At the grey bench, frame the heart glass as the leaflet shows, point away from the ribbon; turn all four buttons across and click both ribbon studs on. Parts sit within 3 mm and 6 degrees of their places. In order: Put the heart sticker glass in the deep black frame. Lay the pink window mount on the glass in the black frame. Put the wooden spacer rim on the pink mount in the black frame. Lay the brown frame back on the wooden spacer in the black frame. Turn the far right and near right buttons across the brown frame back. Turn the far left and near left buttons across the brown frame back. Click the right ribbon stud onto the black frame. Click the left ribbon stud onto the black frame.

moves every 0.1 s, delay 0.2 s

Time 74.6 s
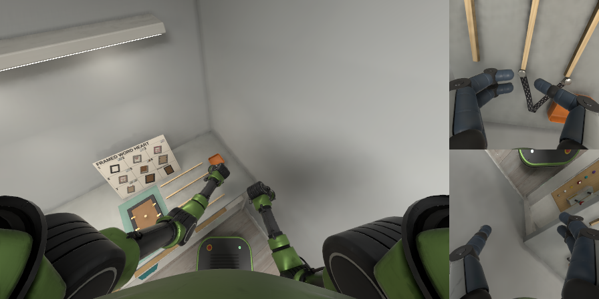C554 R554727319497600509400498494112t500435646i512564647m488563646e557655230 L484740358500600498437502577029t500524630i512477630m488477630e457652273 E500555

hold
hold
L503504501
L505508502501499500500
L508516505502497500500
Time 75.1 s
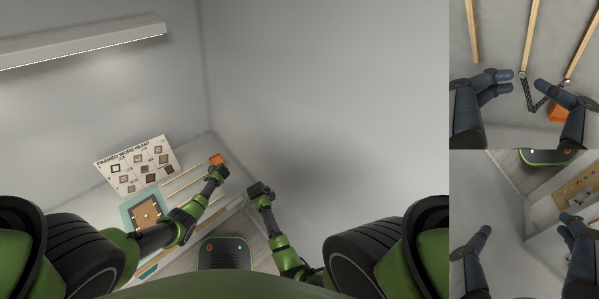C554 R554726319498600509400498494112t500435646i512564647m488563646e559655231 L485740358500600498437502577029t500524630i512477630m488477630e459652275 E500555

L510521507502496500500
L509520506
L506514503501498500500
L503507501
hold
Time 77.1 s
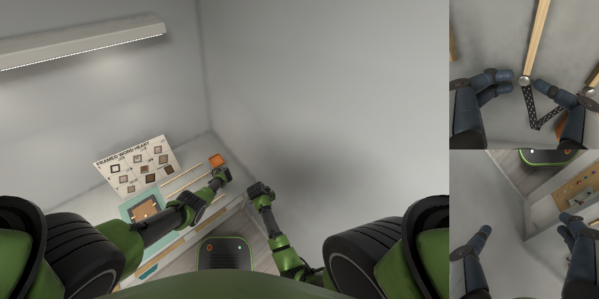C554 R554726319498600509400498494112t500435646i512564647m488563646e559655231 L489755360500600500435500576028t500523628i512477630m488477630e468644289 E500555

hold
Lt500497501i500505500m500505500
L500502497t500497501i500505500m500505500
L500500496t500497501i500505500m500505500
L500498496t500497501i500505500m500505500
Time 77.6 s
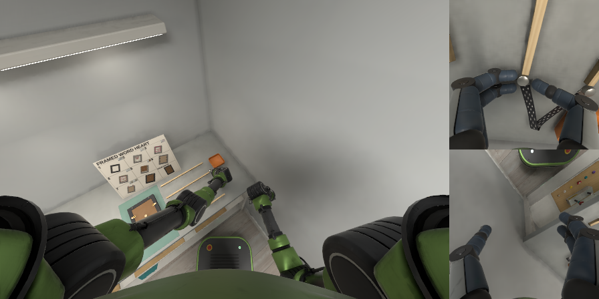C554 R554726319498600509400498494112t500435646i512564647m488563646e559655231 L489755361500600501435499576018t500519628i512484630m488483630e468644289 E500555

L499495497t500497501i500505500m500505500
L499493498t500496501i500505500m500505500
L499492499t500501500i500499500m500505500
L500493499i500499499m500505500
L499495499m500505500
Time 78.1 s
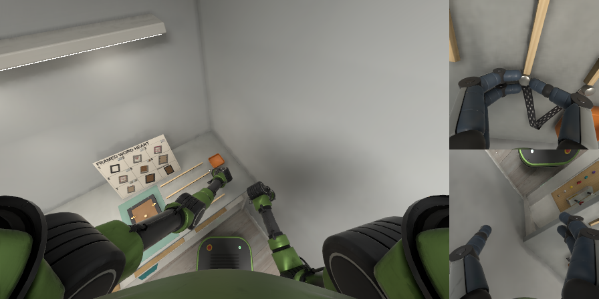C554 R554726319498600509400498494112t500435646i512564647m488563646e559655231 L489753360500600500435500576009t500516630i512488632m488491630e466646286 E500555

Lt500498499i500503499m500500499
Lt500495498i500505499m500500499
L500499499t500492497i500506498m500502498
Lt500496501i500504501m500503501
Lt500497502i500504501
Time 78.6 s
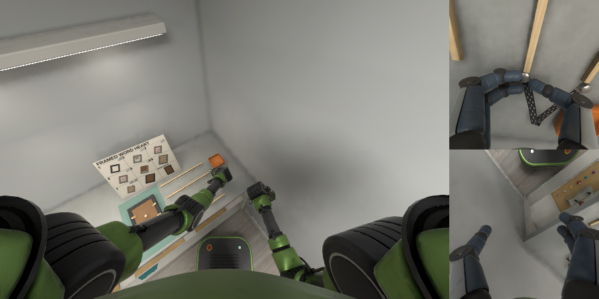C554 R554726319498600509400498494112t500435646i512564647m488563646e559655231 L488752360500600500435500576003t500513628i512491630m488494630e465646285 E500555

Lt500500502i500501501m500498501
Lt500510501i500488500m500485500
Lt500515500i500483500m500481500
Lt500512500
Li500492500m500492500
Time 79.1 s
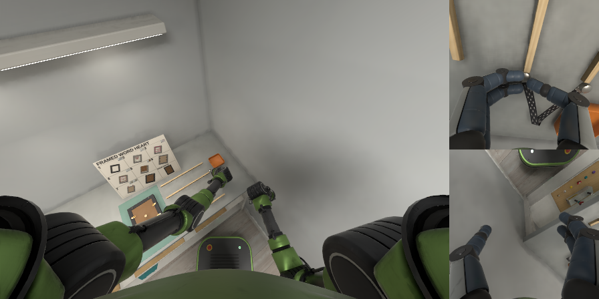C554 R554726319498600509400498494112t500435646i512564647m488563646e559655231 L489752360500600500435500576016t500518630i512485631m488485630e465646285 E500555

hold
hold
L499499499500498500500
L499499500500495500500
L498500500500491500500
L498500500500486500500
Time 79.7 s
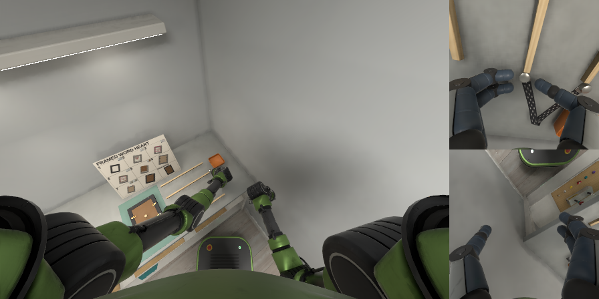C554 R554726319498600509400498494112t500435646i512564647m488563646e559655231 L488752360500600500434500575030t500524630i512477631m488477630e466646285 E500555

L498502499500486500500
L499504500
L499508499500496500500
L499508499
L499506499
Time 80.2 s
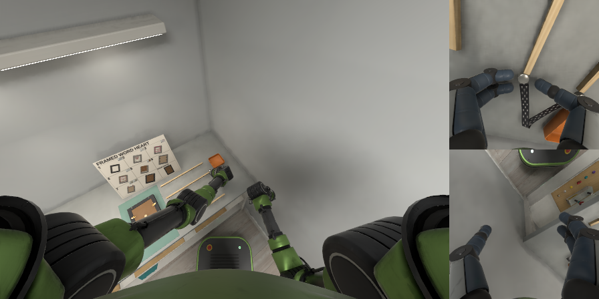C554 R554726319498600509400498494112t500435646i512564647m488563646e559655231 L488753360500600500423500564030t500524630i512477631m488477630e469642291 E500555

hold
Li500501500m500501500
Lt500497501i500505500m500505500
hold
Li500505500m500505500
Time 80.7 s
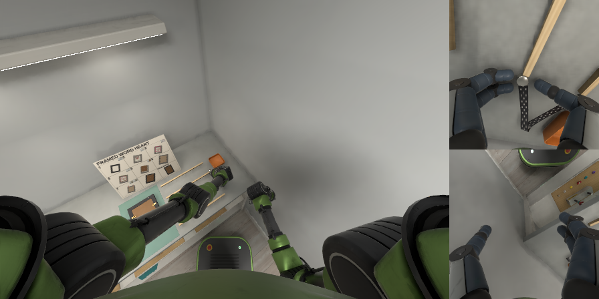C554 R554726320498600509400498494112t500435646i512564647m488563646e559655231 L488755361500600501423499564028t500523628i512478630m488478630e471640295 E500555

Lt500497501i500505500m500505500
Lt500497501i500505500m500505500
Lt500497501i500505500m500505500
Lt500497501i500505500m500505500
Lt500497501i500505500m500505500
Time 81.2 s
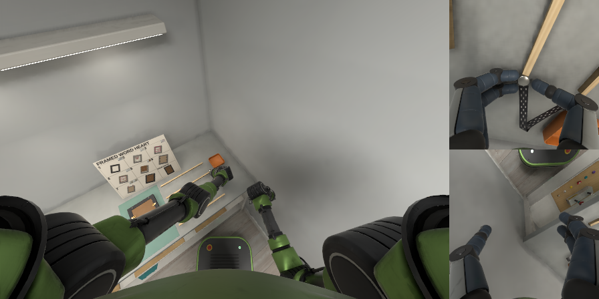C554 R554726319498600509400498494112t500435646i512564647m488563646e559655231 L488755361500600501423499564015t500519628i512486630m488486630e471640295 E500555

Lt500497501i500505500m500505500
Lt500502501i500499500m500505500
Li500499500m500505500
L499501497m500506500
L499500498m500505500
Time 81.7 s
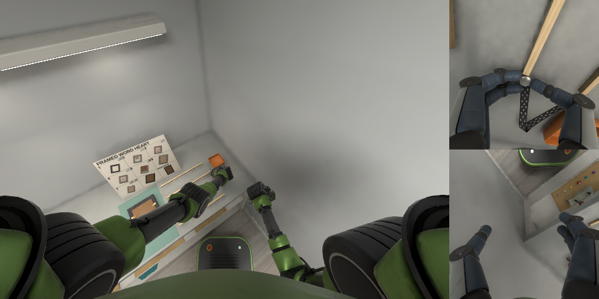C554 R554726319498600509400498494112t500435646i512564647m488563646e559655231 L488754361500600500423500564011t500518628i512488631m488492631e471640295 E500555

L499498498m500505500
L500496498m500501500
L499494498t500498500i500503499m500502499
L500492499t500494498i500505498m500503497
L499492499t500493496i500506497m500505496
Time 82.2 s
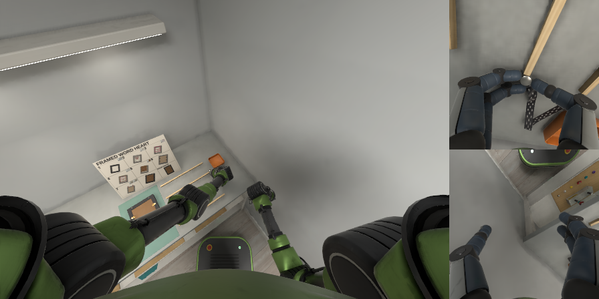C554 R554726319498600509400498494112t500435646i512564647m488563646e559655231 L488754360500600500423500564009t500519629i512488631m488496631e470641292 E500555

L499492498t500494497
Li500506497m500504498
Lt500497499i500504498m500502499
L500498500t500499500i500503499m500500501
hold
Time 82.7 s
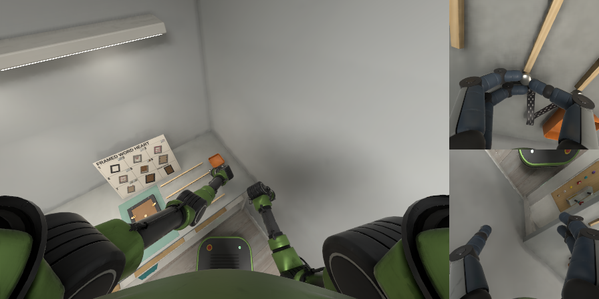C554 R554726319498600509400498494112t500435646i512564647m488563646e559655231 L488751360500600500423500564005t500516628i512489631m488499629e468644288 E500555

hold
Lm500501499
hold
hold
hold
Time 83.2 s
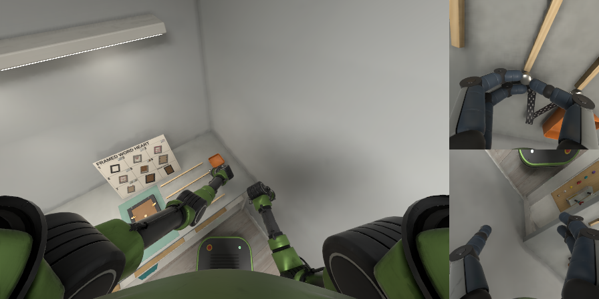C554 R554726319498600509400498494112t500435646i512564647m488563646e559655231 L488751360500600500423500564006t500516628i512489631m488498630e468644289 E500555

hold
hold
hold
hold
hold
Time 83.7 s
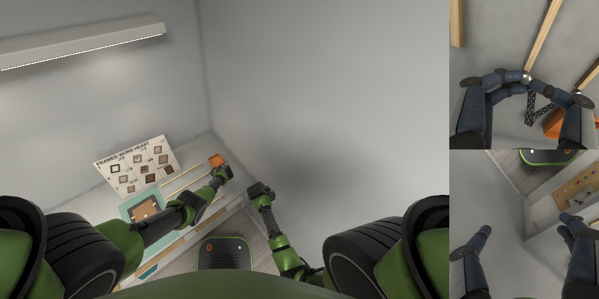C554 R554726319498600509400498494112t500435646i512564647m488563646e559655231 L488751360500600500423500564006t500516628i512489631m488498630e468644289 E500555

hold
hold
hold
hold
hold
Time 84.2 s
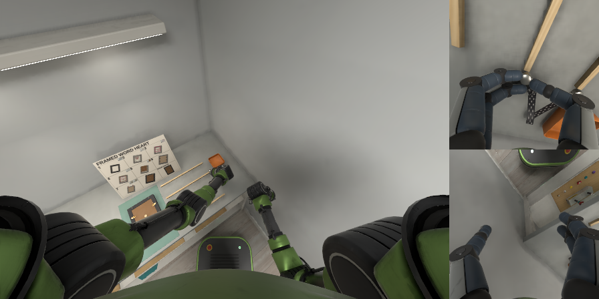C554 R554726319498600509400498494112t500435646i512564647m488563646e559655231 L488751360500600500423500564006t500516628i512489631m488498630e468644289 E500555

hold
hold
hold
hold
hold
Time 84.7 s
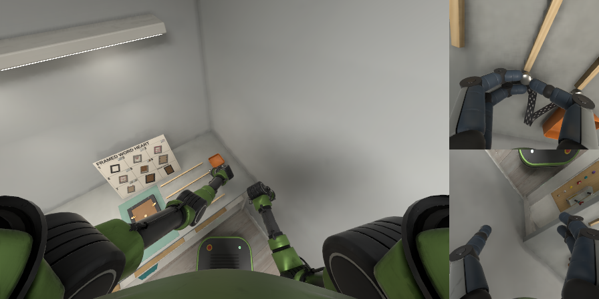C554 R554726319498600509400498494112t500435646i512564647m488563646e559655231 L488751360500600500423500564006t500516628i512489631m488498630e468644289 E500555

hold
hold
hold
hold
hold
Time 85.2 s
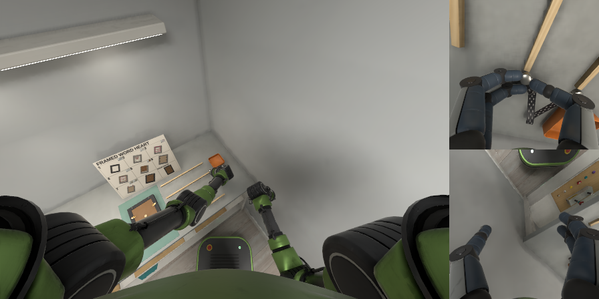C554 R554726319498600509400498494112t500435646i512564647m488563646e559655231 L488751360500600500423500564006t500516628i512489631m488498630e468644289 E500555

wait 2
L500499498
L504499494500501500500
L509499488500503500500
L515499481500505500500
L518499476500506500500
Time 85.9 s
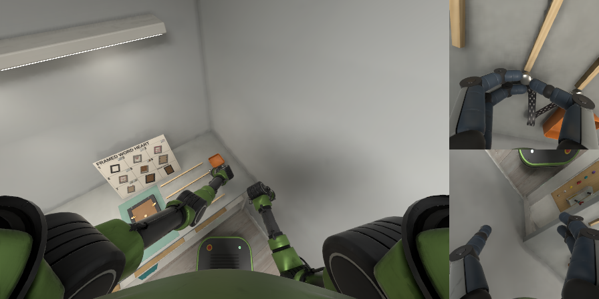C554 R554726319498600509400498494112t500435646i512564647m488563646e559655231 L489751360500600500423500564006t500516628i512489631m488498630e468645287 E500555

L519499476500506500500
L517501478500505500500
L512503486500504500500
L505506492
L502508498
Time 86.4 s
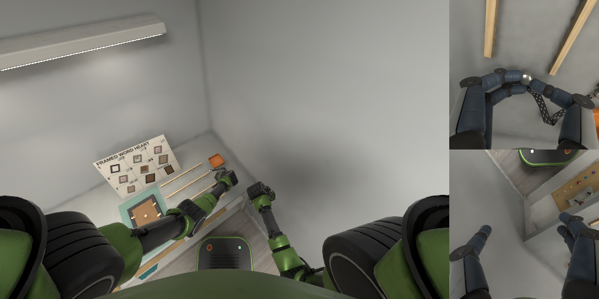C554 R554726319498600509400498494112t500435646i512564647m488563646e559655231 L496751351500600500429500570006t500516628i512489631m488498630e467648280 E500555

L500508499
Lt500501500i500499499m500496500
Lt500504501i500493500m500487501
L499501498t500507501i500488500m500481500
Li500489500m500483500
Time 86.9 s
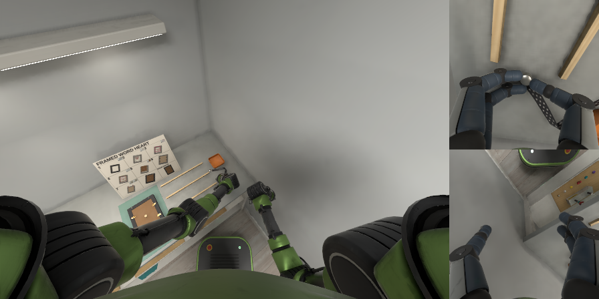C554 R554726319498600509400498494112t500435646i512564647m488563646e559655231 L497754350500600500430500571008t500517628i512489630m488496630e469647281 E500555

Li500493500
Lt500503500
hold
Lt500502501
hold
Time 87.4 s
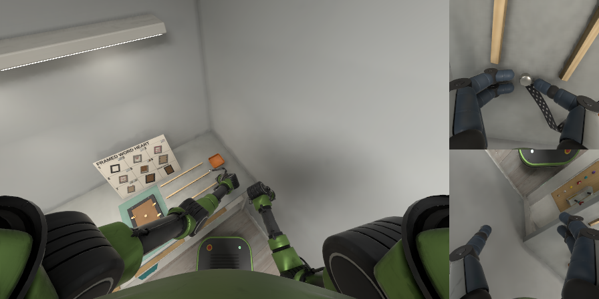C554 R554726319498600509400498494112t500435646i512564647m488563646e559655231 L497754350500600500430500571029t500524629i512477630m488477630e469647281 E500555

hold
hold
hold
L498500499500497500500
L497500499500495500500
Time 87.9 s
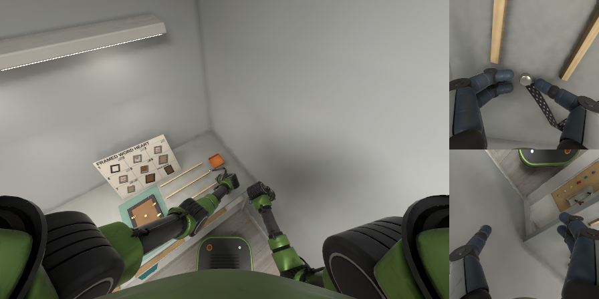C554 R554726319498600509400498494112t500435646i512564647m488563646e559655231 L497754350500600500430500571030t500525629i512477630m488477630e469647281 E500555

L496500499500493500500
L496500499500493500500
L497501499500495500500
L498502499t500500501
hold
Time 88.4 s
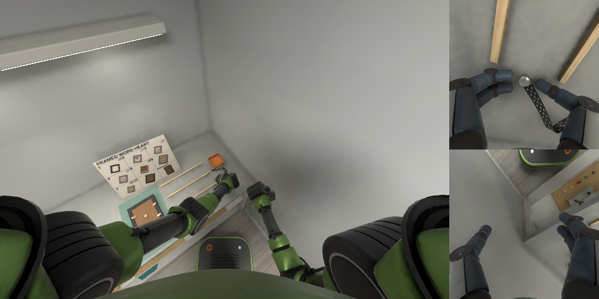C554 R554726319498600509400498494112t500435646i512564647m488563646e559655231 L496754350500600500425500566030t500524629i512477630m488477630e470646283 E500555

hold
hold
L499502498t500497501i500504500m500504500
Lt500496500i500505500m500505500
Lt500495500
Lt500495500i500505500m500505500
